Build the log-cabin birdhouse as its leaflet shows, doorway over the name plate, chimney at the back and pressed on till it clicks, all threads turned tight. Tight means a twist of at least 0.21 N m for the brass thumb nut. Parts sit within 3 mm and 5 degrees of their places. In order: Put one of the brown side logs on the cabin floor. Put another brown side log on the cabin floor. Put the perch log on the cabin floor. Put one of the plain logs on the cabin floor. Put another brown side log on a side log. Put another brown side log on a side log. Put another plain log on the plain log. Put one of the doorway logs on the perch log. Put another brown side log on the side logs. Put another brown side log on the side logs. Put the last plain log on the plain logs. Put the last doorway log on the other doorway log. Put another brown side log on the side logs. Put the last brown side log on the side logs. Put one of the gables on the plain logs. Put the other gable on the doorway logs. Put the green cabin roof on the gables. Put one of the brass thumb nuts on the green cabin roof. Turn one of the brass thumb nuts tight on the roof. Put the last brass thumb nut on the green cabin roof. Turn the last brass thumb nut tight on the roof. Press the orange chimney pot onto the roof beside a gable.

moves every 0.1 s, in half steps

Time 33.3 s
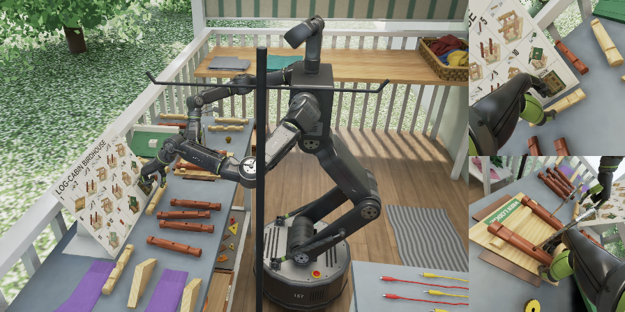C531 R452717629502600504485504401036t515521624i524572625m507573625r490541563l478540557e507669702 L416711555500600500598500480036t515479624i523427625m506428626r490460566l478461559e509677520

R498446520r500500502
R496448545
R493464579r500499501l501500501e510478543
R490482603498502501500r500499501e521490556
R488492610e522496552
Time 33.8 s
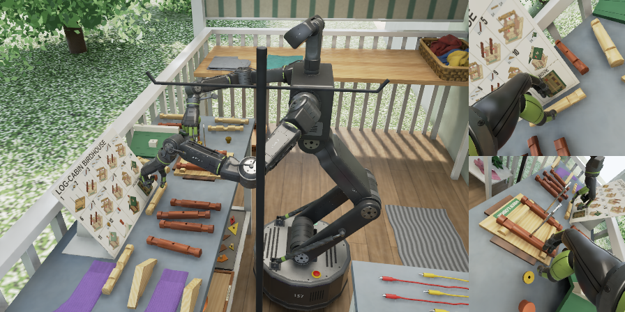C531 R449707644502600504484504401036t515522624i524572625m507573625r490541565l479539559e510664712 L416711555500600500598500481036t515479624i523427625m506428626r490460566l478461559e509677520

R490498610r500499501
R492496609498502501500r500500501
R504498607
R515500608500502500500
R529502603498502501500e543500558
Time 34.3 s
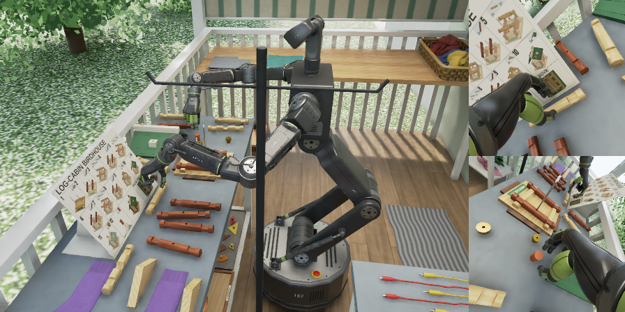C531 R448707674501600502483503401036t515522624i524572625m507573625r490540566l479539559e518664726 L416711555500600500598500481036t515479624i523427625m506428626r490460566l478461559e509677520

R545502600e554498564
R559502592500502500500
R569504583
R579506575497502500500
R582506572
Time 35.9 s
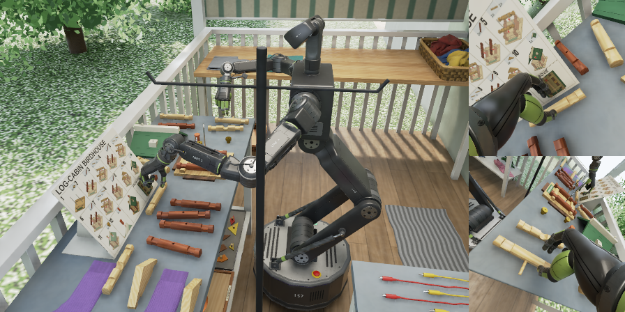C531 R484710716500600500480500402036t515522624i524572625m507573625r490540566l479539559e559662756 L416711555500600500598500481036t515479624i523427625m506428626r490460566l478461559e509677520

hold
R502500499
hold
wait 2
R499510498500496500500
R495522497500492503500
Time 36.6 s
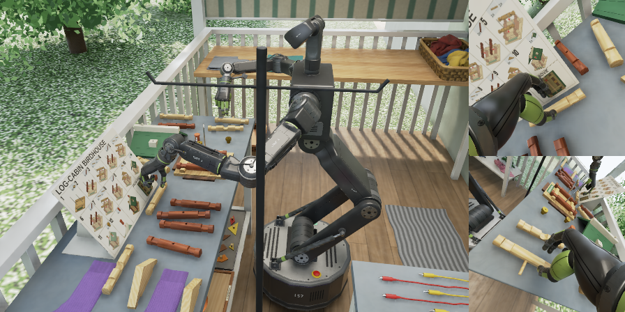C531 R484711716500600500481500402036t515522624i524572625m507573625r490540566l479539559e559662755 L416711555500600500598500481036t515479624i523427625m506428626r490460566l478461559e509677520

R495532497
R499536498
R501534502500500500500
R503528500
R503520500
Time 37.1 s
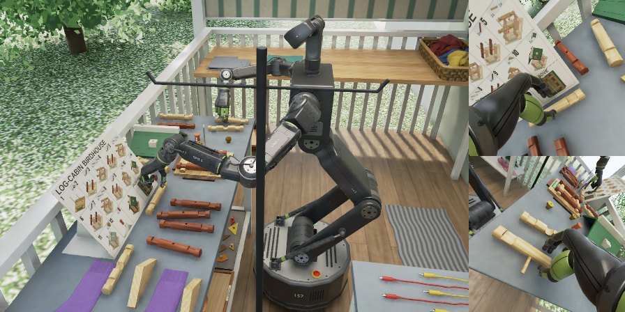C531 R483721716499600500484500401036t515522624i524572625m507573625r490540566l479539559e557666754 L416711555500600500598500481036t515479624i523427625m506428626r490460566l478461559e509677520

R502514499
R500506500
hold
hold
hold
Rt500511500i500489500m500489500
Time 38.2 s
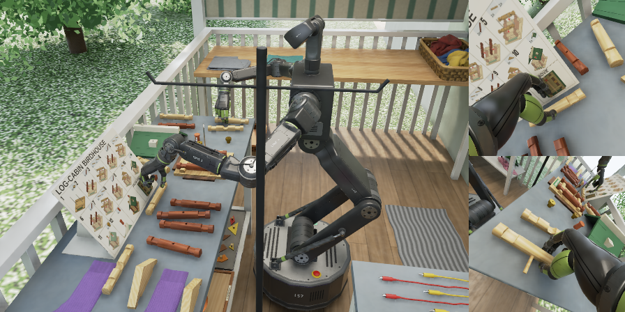C531 R483723716499600500484500401022t515528624i524565626m506565626r490540566l479539559e557667754 L416711555500600500598500481036t515479624i523427625m506428626r490460566l478461559e509677520

Rt504531487i498488495m499488493r500500497l501500498
Rt505540479i498482492m499483491
Rt505537481r500500497l500500497
Rt505537481i497479492m499481491r500500497
R502490499m499480491l501500498
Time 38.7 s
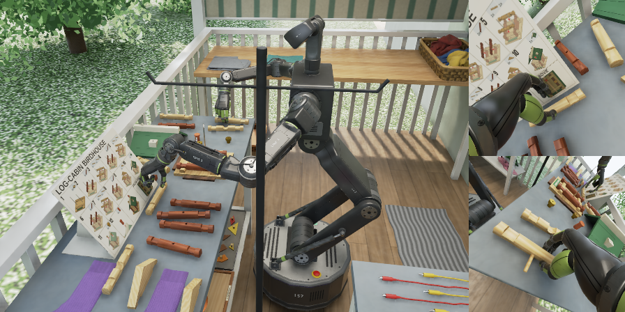C531 R483723716499600500484500401017t516533623i524565625m506565624r490540562l479539556e557667754 L416711555500600500598500481036t515479624i523427625m506428626r490460566l478461559e509677520

R502476499r500500497l501501498
R502456496
R501438489500504500500t504536482i498480493m498481492r500501497l500500498
R500432469500510500500l500500498
R497434437500518500500t504535483m499482492r500501498
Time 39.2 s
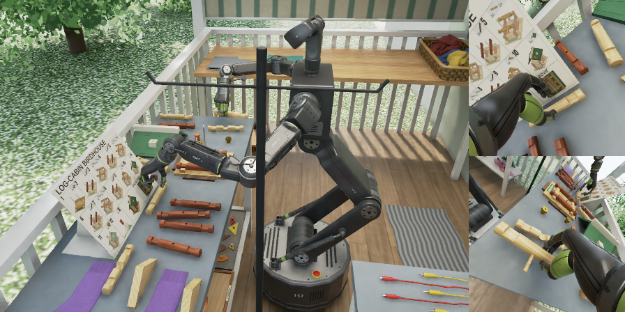C531 R483711713499600500480500402017t516532623i524565625m505565625r490541558l479540553e558663755 L416711555500600500598500481036t515479624i523427625m506428626r490460566l478461559e509677520

R495444413499524498500t504534484i497481493l500501499e486482499
R496450402499530498500t503532485i498482493m500483492r499501499l500501499
R494454400499534498500t503531486i498483494m499484493
R496458402499536498500r500501499l500501499
R497460406500536500500r500501499
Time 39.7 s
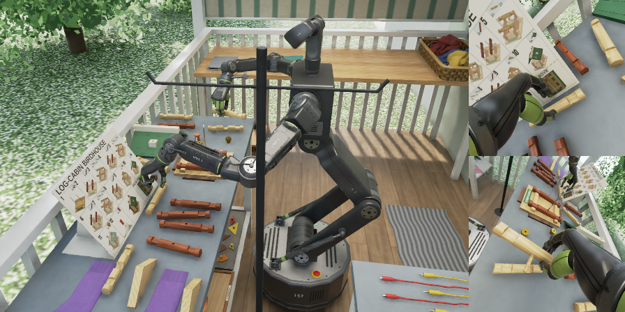C531 R481697685500600501450501413017t516532623i524565625m507565625r490542556l478541551e548659752 L416711555500600500598500481036t515479624i523427625m506428626r490460566l478461559e509677520

R495462410500538500500t503530487i498484495
R495464413499538498500m499485493
R497464416499538498500r500501500
R499464418500538500500
R497466419500538500500t503529488i497485495e429476453
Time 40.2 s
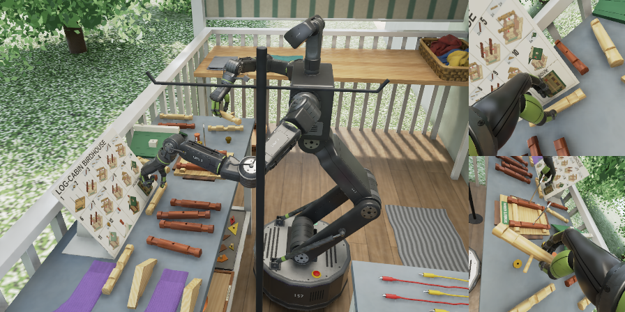C531 R479688663500600501425501434018t516532623i524565625m507565625r490543556l478542551e535657744 L416711555500600500598500481036t515479624i523427625m506428626r490460566l478461559e509677520

R496466420500538500500
R496466420500538500500
R496466420499536498500
R496464420500536500500
R496468417500538500500
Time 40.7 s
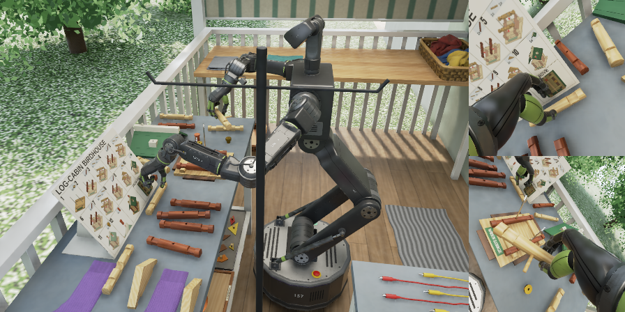C531 R478679641500600501407500464018t516532623i523565625m507565625r490543556l478542551e514649724 L416711555500600500598500481036t515479624i523427625m506428626r490460566l478461559e509677520

R496474412500538500500
R496496412500538500500t503530487e453472388
R496528417500538500500
R498562439500536500500
R501588467500532500500
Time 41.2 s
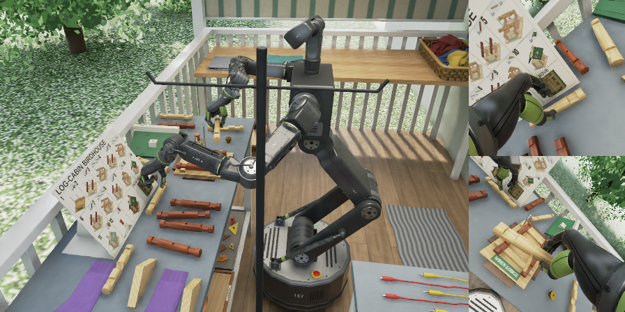C531 R476683618501600501400501499018t516532623i523565625m507565625r490543556l478542551e503646695 L416711554500600500598500481036t515479624i523427625m506428626r490460566l478461559e509677520

R502598490500528500500
R503594500500522503500
R504580502500516503500e501542483
R504560502500508500500e502528490
R503536500500502500500
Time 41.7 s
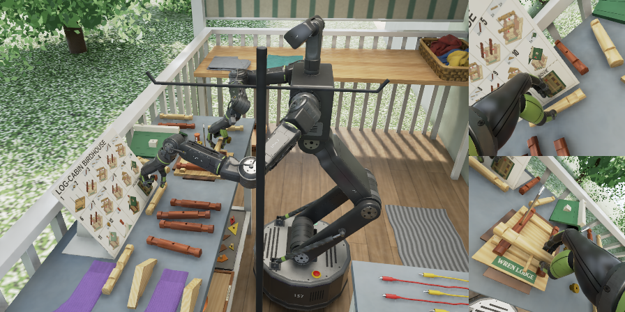C531 R476707616500600501402500518018t516532623i523565625m507565625r490543556l478542551e502658690 L416711555500600500598500480036t515479624i523427625m506428626r490460566l478461559e509677520

R503516500
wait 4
R503496503
hold
hold
hold
R500498500504498502500
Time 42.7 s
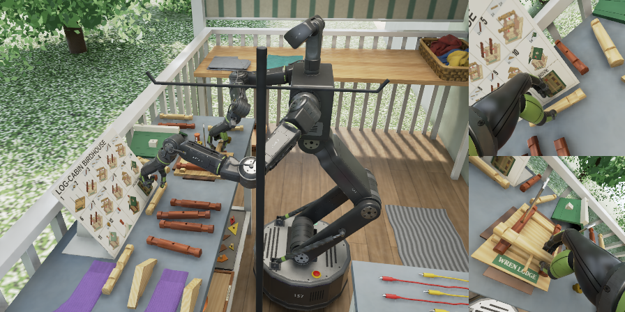C531 R476709616500600501402500518018t516532623i523565625m507565625r490543556l478542551e503660690 L416711555500600500598500481036t515479624i523427625m506428626r490460566l478461559e509677520

R499500498509496505500
R499500498507496505500
R501502502
R503510503
R504518502
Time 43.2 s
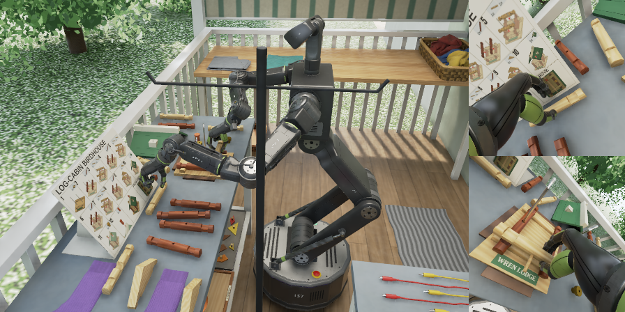C531 R476710616497600505401497515018t516532623i523565625m507565625r490543556l478542551e502659688 L416711555500600500598500481036t515479624i523427625m506428626r490460566l478461559e509677520

R501518502
R501516502
R504512502493500501500
R504510505490500501500
R502504506494500502500
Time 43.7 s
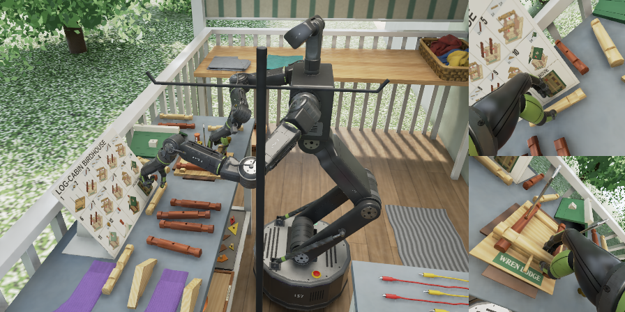C531 R476715616497600501401497516018t516532623i523565625m507565625r490543556l478542551e503663690 L416711555500600500598500481036t515479624i523427625m506428626r490460566l478461559e509677520

hold
hold
R503500500t501524491i499489497m499488495 Lt500499500m500501500
Rt500508498i500496499m500496499 Li500501500
Rt500499500i500501500m500501500
Rt500497500i500503500m500503500
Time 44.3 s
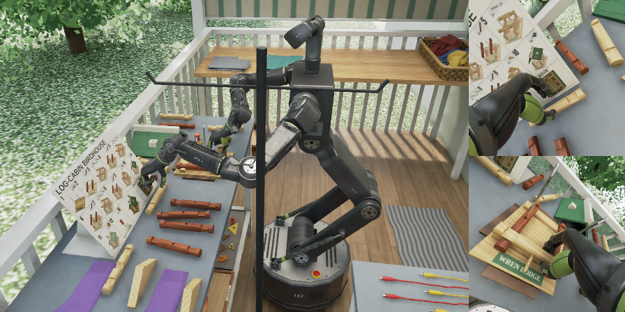C531 R476715616496600500401496516021t516530624i524566625m507566625r490543556l478542551e503663690 L416711555500600500598500481034t515478624i523428625m506429626r490460566l478461559e509677520

Rt500495500i500505500m500505500
Rt500491500i500508500m500508500r500498503l500500503
Ri500505500m500505500r500499503l500499503
Rt500496500i500501500m500502500r500498506l501498506
R501494502t500499501i500499500l500499504
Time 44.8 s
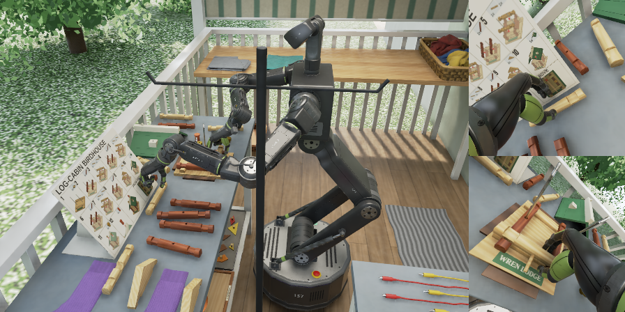C531 R476715616496600500401496516036t515521624i524573625m507573625r490541561l478540556e503663690 L416711555500600500598500481034t515478624i523428625m506429626r490460566l478461559e509677520

R501482502l500500503 L506494500
R501466502r500500502l500500502 L508492501
R504446502500498500500r500500502e495470504
R504426502498496501500r500500502e494454502
R501408502500494503500r500500502l501500501 L503496500
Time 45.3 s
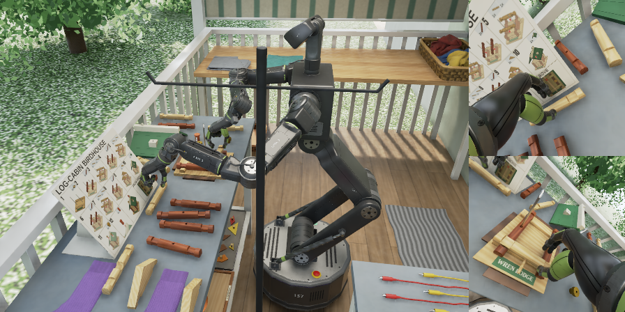C531 R476702616496600500401496514036t515521625i524572625m507573625r490541565l478540558e502657691 L417711555500600500598500481034t515478624i523428625m506429626r490460566l478461559e509677519

R501396504501490504500
R500392518501486504500
R497398534500484506500l500499501
R491414557500484506500e517454567
R486434580501482507500
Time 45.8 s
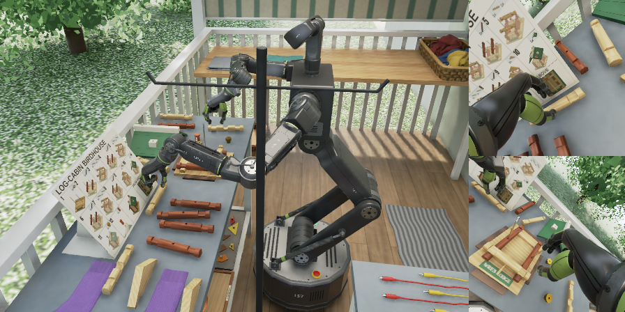C531 R473675628490599500401490498036t515521625i524572625m507573625r490541566l479539560e506641706 L417711554500600500598500481034t515478624i523428625m506429626r490460566l478461559e509677519

R482456594501482507500
R480476603498480507500
R478488605498480507500
R478494607499480508500
R479494606499482508500e577518595
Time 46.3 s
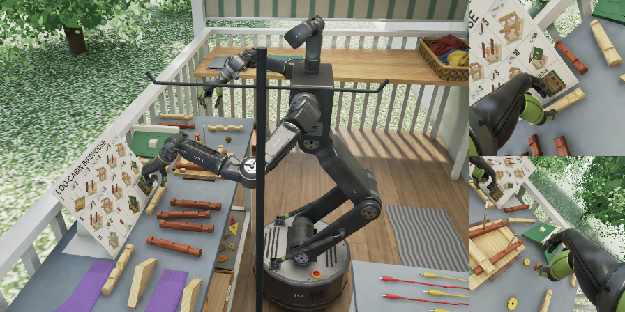C531 R467671654484599497403484481036t515521625i524572625m507573625r490541566l479539560e519645730 L417711555500600500598500480034t515478624i523428625m506429626r490460566l478461559e509677519

R478494607498482507500e583516587
R478492607498482507500e580516571
R476494609498482507500e580514561
R476492609498484507500
R478492607497486505500
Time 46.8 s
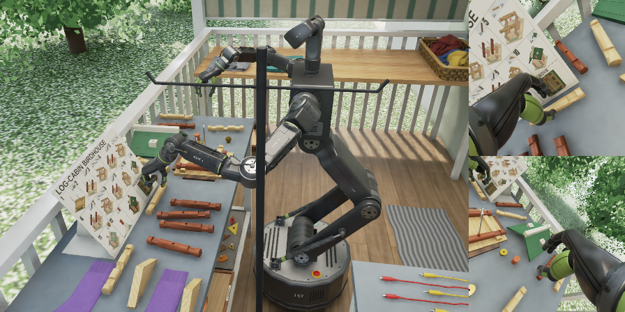C531 R460670683480598493409478466036t515521625i524572625m507573625r490541566l479539560e541649749 L417711554500600500598500481034t515478624i523428625m506429626r490460566l478461559e510677519

R479492599497488505500
R479494590500492506500
R485496573500496503500
R490496553500498500500
R495496528
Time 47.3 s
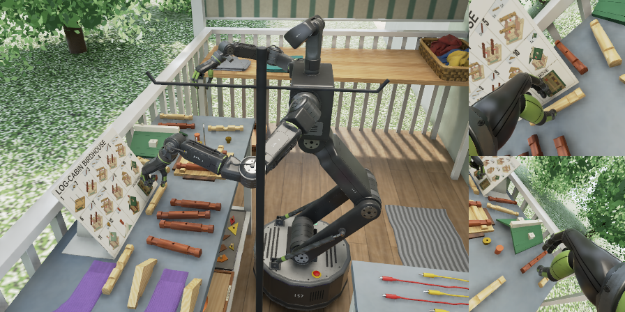C531 R455669703478597490411476461036t515521625i524572625m507573625r490541566l479539560e550650754 L417711555500600500598500481034t515478624i523428625m506429626r490460566l478461559e510677519

R499496508501500502500
hold
R503498497
hold
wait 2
R503500497
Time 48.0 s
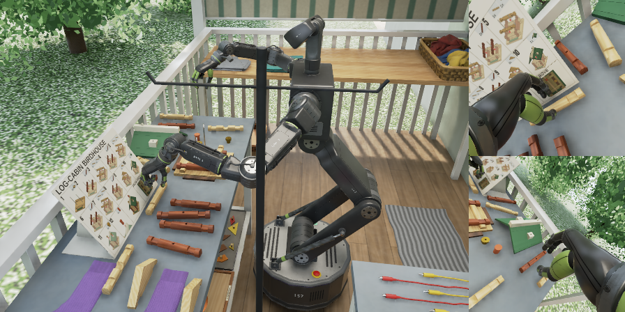C531 R455669703478597490411476461036t515521625i524572625m507573625r490541566l479539560e551651754 L417711555500600500598500481034t515478624i523428625m506429626r490460566l478461559e510677519

hold
hold
hold
L504514499
L509532498503500500500
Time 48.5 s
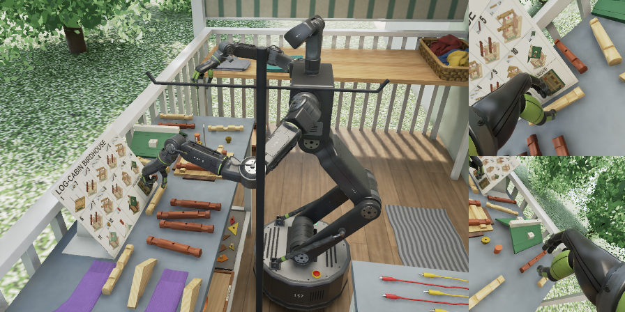C531 R455669703478597490411476461036t515521625i524572625m507573625r490541566l479539560e551651754 L418713555500600500598500480034t515478624i523428625m506429626r490460566l478461559e510677519

L506542498
L504542499
L503536500
L501524502
L501512502
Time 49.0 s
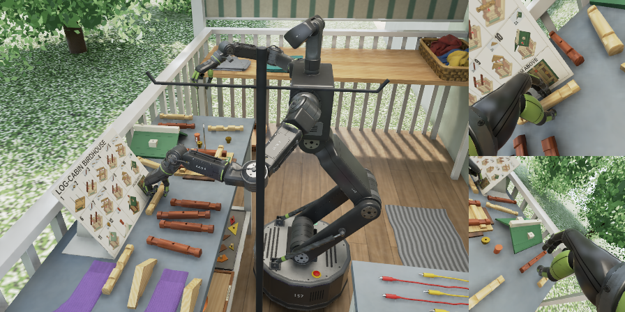C531 R455669703478597490411476461036t515521625i524572625m507573625r490541566l479539560e551651754 L418723554500600501598500481034t515478624i523428625m506429626r490460566l478461559e512681519

hold
hold
Lt500494500i500505500m500506500
Lt500490500i500510500
Lt499495500i500507500m500506500
Lt499495500i500505500m500505500
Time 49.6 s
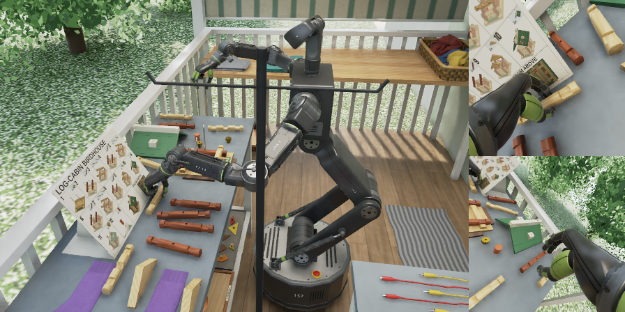C531 R455669703478597490411476461036t515521625i524572625m507573625r490541566l479539560e551651754 L418723554500600501598500481022t515472625i523435626m506435626r490460566l478461559e512681520

Lt500492498i500503499m500504498
Lt503475491i499510496m500511495r500500498l501500498
Lt505463482i498517493m499517491r500500497
Lt504466485l501499497
L503494500i497518494m499518492r500500497
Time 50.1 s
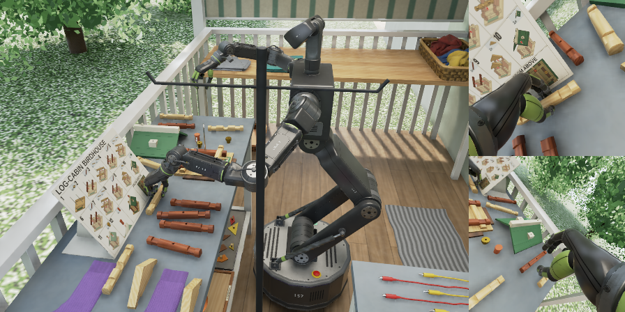C531 R455669703478597490411476461036t515521625i524572625m507573625r490541566l479539560e551651754 L418723554500600501598500481018t516469624i524436625m506436625r490460563l479460556e512681520

L503484500r500500497l500500498
L503470500t504469486i497517494m499517492r500500497l500500498
L503452503t503472488i498515495m498515493r500500497l500500498
L506438513t503474490i498514495m499514494l500499498
L518442543t503476491i499513496m499513495r500499497l500499498
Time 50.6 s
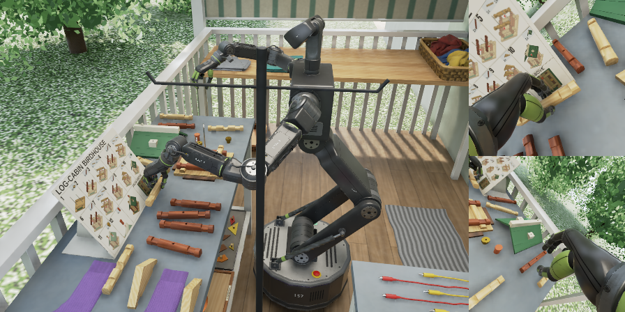C531 R455669703478597491411476461036t515521625i524572625m507573625r490541566l479539560e551651754 L419712557500600501598501481018t516469624i523436625m506436625r490460559l479459553e511678519

L531456574l500499498
L536470593t502477492m499512495l500499498
L537480597t502478492i498512496r499499499
L537484597499498498500
L537484597t502479492m500511495r500498499
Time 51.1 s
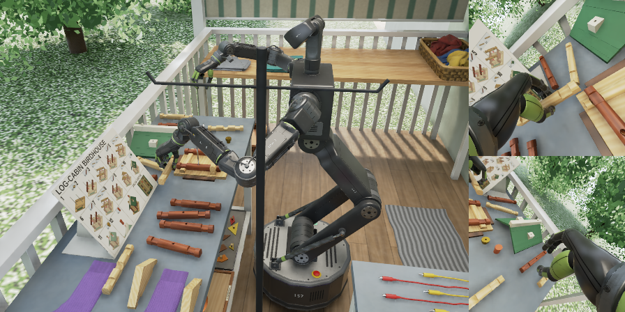C531 R455669703478597490411476461036t515521625i524572625m507573625r490541566l479539560e551651754 L428705582500600501598500482018t516469624i524436625m506436625r490458556l478458551e506680525

L538484598t502478492m500512495e470508546
L537486597e470506549
L536488595t502474490i498514495m499513494
L537492597500500500500
L536500590r499500500
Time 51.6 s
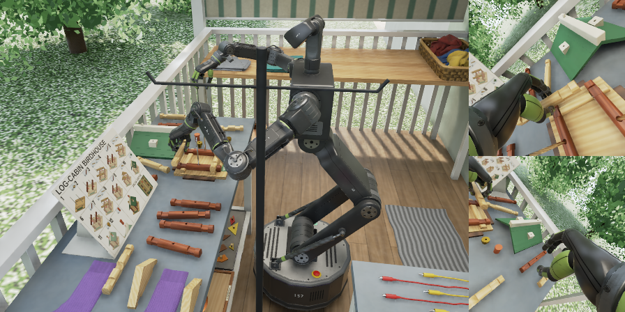C531 R455669703478597490411476461036t515521625i524572625m507573625r490541566l479539560e551650754 L438703609500600500598500482018t516469624i523436625m506436625r490457556l478458551e498683540

L530510576t503473489m499514494
L521520553
L513526528
L507520512
hold
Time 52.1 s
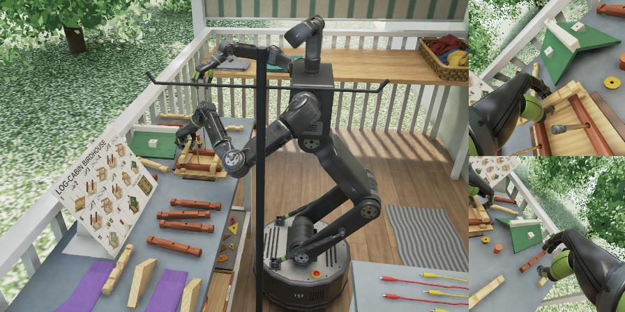C531 R455669703478597490411476461036t515521625i524572625m507573625r490541566l479539560e551650754 L442708620500600500598500482018t516469624i523436625m506436625r490457556l478458551e496687549

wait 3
L502498496
L500498494t503474490m499513494
L500498494
hold
hold
